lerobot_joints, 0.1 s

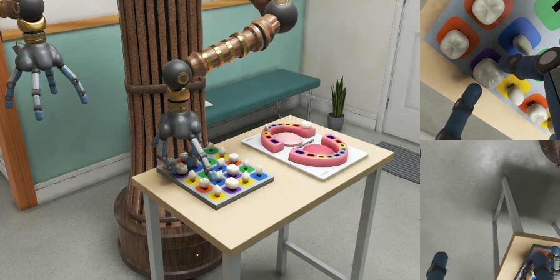R joints 74 77 -91 121 78 -96 -43, 557 -378 231, 0 0 -100, 0 100 0, 195, tips 0 -110 179, 109 0 179, 0 109 179, -109 0 179. L joints 22 73 -103 84 74 -76 8, 695 14 52, 0 0 -100, -54 84 0, 38, tips 0 28 179, 146 0 158, 0 -29 179, -146 0 157. Torso joints 409. Base. Camera 1859 -44 689, -89 11 -43, 13 99 -2
{"right_j1.pos": 74.0, "right_j2.pos": 76.7, "right_j3.pos": -91.1, "right_j4.pos": 121.2, "right_j5.pos": 77.9, "right_j6.pos": -95.8, "right_j7.pos": -43.3, "right_grip.pos": 100, "right_thumb_x.pos": 0.0, "right_thumb_y.pos": -109.6, "right_thumb_z.pos": 178.9, "right_index_x.pos": 109.4, "right_index_y.pos": 0.0, "right_index_z.pos": 179.0, "right_middle_x.pos": 0.0, "right_middle_y.pos": 109.4, "right_middle_z.pos": 179.0, "right_ring_x.pos": -109.4, "right_ring_y.pos": 0.0, "right_ring_z.pos": 179.0, "left_j1.pos": 21.9, "left_j2.pos": 73.1, "left_j3.pos": -102.7, "left_j4.pos": 83.6, "left_j5.pos": 74.0, "left_j6.pos": -75.8, "left_j7.pos": 8.3, "left_grip.pos": 19, "left_thumb_x.pos": 0.0, "left_thumb_y.pos": 28.4, "left_thumb_z.pos": 178.8, "left_index_x.pos": 145.7, "left_index_y.pos": 0.0, "left_index_z.pos": 157.8, "left_middle_x.pos": -0.2, "left_middle_y.pos": -28.8, "left_middle_z.pos": 178.6, "left_ring_x.pos": -145.7, "left_ring_y.pos": 0.0, "left_ring_z.pos": 157.5, "t1.pos": 408.9, "forward.pos": 0.0, "left.pos": 0.0, "turn_left.pos": 0.0}

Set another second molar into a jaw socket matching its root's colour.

{"right_j1.pos": 74.1, "right_j2.pos": 76.7, "right_j3.pos": -91.1, "right_j4.pos": 121.3, "right_j5.pos": 77.9, "right_j6.pos": -95.8, "right_j7.pos": -43.3, "right_grip.pos": 100, "right_thumb_x.pos": 0.0, "right_thumb_y.pos": -109.6, "right_thumb_z.pos": 178.9, "right_index_x.pos": 109.4, "right_index_y.pos": 0.0, "right_index_z.pos": 179.0, "right_middle_x.pos": 0.0, "right_middle_y.pos": 109.4, "right_middle_z.pos": 179.0, "right_ring_x.pos": -109.4, "right_ring_y.pos": 0.0, "right_ring_z.pos": 179.0, "left_j1.pos": 21.9, "left_j2.pos": 72.9, "left_j3.pos": -102.8, "left_j4.pos": 83.7, "left_j5.pos": 73.7, "left_j6.pos": -75.6, "left_j7.pos": 8.5, "left_grip.pos": 19, "left_thumb_x.pos": 0.0, "left_thumb_y.pos": 28.6, "left_thumb_z.pos": 178.8, "left_index_x.pos": 146.0, "left_index_y.pos": 0.0, "left_index_z.pos": 158.0, "left_middle_x.pos": -0.4, "left_middle_y.pos": -28.2, "left_middle_z.pos": 178.5, "left_ring_x.pos": -145.1, "left_ring_y.pos": 0.0, "left_ring_z.pos": 157.8, "t1.pos": 409.0, "forward.pos": 0.1, "left.pos": 0.0, "turn_left.pos": 0.0}
